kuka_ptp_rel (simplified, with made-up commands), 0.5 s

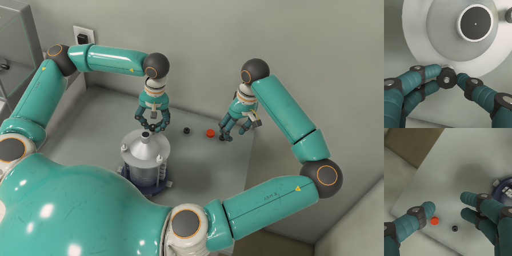R joints 122 81 -66 106 113 -106 -79, 455 -246 263, 0 0 -100, -73 69 0, 31, tips 0 -25 145, 12 23 146, -12 24 147. L joints 120 44 -62 104 -73 103 -159, 413 11 206, -4 0 -100, -35 94 1, 18, tips 0 18 146, 12 -16 146, -12 -18 146. Torso joints 395. Base. Camera -238 -270 999, 65 15 -74, 35 -93 12

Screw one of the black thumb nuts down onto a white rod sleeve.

R: PTP_REL {A1 0.00, A2 0.01, A3 0.01, A4 0.07, A5 0.02, A6 0.01, A7 0.07}
R: GRIP(30.9)
L: PTP_REL {A1 4.46, A2 1.51, A3 -4.03, A4 -0.81, A5 3.66, A6 -2.69, A7 43.47}
L: GRIP(31.1)
L: SET_thumb({thumb_x 0.0, thumb_y 10.7, thumb_z 1.4})
L: SET_index({index_x 0.0, index_y -9.3, index_z 0.6})
L: SET_middle({middle_x 0.0, middle_y -9.1, middle_z 0.4})
